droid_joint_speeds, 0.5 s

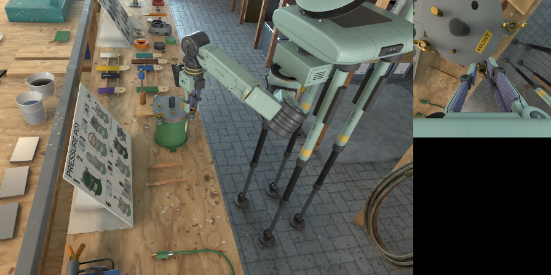R joints -54 109 63 113 61 105 7, 606 -52 192, 0 0 -100, -96 -26 0, 21. Torso joints 596. Base. Camera 1034 755 879, -40 -62 -67, -88 46 10

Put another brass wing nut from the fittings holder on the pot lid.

[-0.01, -0.02, -0.01, 0.02, 0.02, 0.01, 2.05, 0.91, 0.001, 0.000, 0.000, 0.000]
